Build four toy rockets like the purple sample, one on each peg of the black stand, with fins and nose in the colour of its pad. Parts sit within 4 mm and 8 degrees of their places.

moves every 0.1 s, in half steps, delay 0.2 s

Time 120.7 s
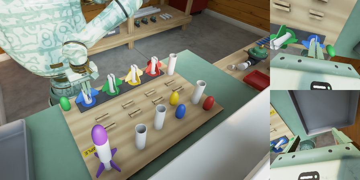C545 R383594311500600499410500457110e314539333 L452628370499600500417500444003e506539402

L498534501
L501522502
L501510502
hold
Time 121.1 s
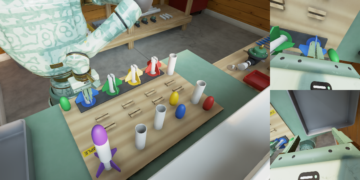C545 R383594311500600499410500457110e314539333 L452637369499600500417500444003e506544401

hold
L501506502499500498540
L501506502499500498540
L500506500500500500540
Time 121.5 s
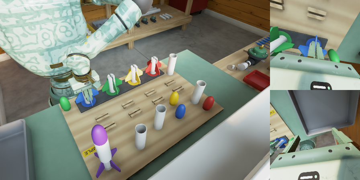C545 R383594311500600499410500457110e314539333 L452637370500600500417500444011e506544401

L498498501500500500516
hold
L500498500
L502496499
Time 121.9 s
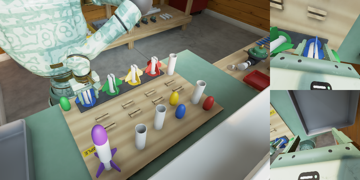C545 R383594311500600499410500457110e314539333 L452638370500600500417500444057e506545400

L503482498
L510468493
L524466482
L542470466
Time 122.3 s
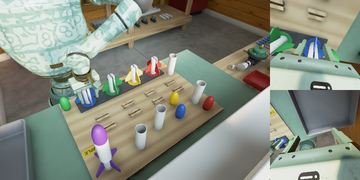C545 R383594311500600499410500457110e314539333 L453634369500600500417500444057e506542402

L561474451
L577476438
L586474430
L587474429
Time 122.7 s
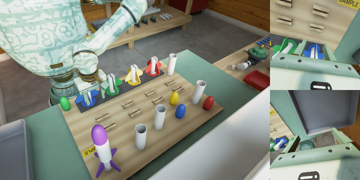C545 R383594311500600499410500457110e314539333 L466628358500600500417500444057e510541406

L589474428
L590474430
L590474430
L589474428
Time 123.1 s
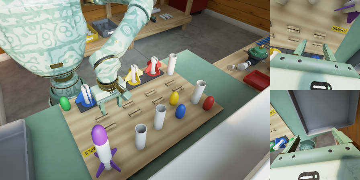C545 R383594311500600499410500457110e314539333 L485622342499600501417500444057e510543405

L581478433
L569482441498502497500
L554488455
L537492469
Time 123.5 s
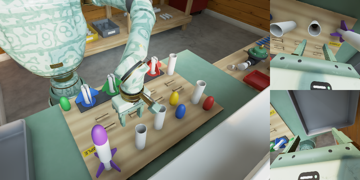C545 R383594311500600499410500457110e314539333 L503617327499600500417499444057e503548398

L518496484
hold
L500500500
hold
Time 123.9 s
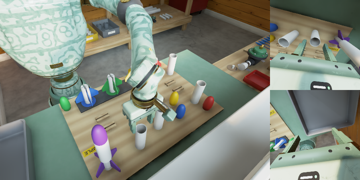C545 R383594311500600499410500457110e314539333 L508616322500600500417500445057e498551394

L500504500
L498518501
L497536502
L497548502
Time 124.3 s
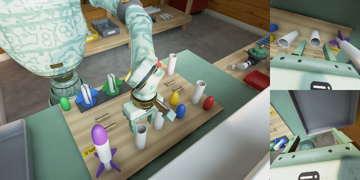C545 R383594311500600499410500457110e314539333 L508618322500600500417500444057e498552394

L498550501
L501542502
L501530502
L498516501
